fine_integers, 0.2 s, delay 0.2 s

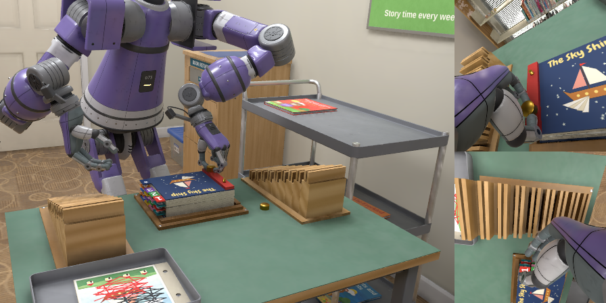R 365 -309 181, 64 65 -42, -30 -30 -91, 28, tips 15 26 125, 21 68 126, 4 69 125, -12 69 121. L 356 12 73, 0 1 -100, -100 -9 0, 11, tips 18 -28 107, 18 -64 108, 6 -45 63, -10 -43 56. Base. Camera 1293 -787 538, -70 64 -31, 66 75 4
36486,-30891,18117,-18850,7760,-4947,2780,1496,2566,12472,2100,6828,12554,394,6864,12516,-1248,6864,12141,35567,1162,7299,-23196,21098,33,1133,1797,-2848,10660,1788,-6428,10807,623,-4534,6294,-988,-4324,5605,0,0,0

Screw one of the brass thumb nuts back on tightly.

36474,-30919,18097,-18851,7758,-4951,2815,1508,2569,12472,2105,6856,12556,393,6847,12510,-1246,6788,12137,35533,1122,7290,-23843,20365,47,1466,1821,-2518,10658,1770,-6706,10820,623,-4418,6291,-988,-4224,5606,1,4,1
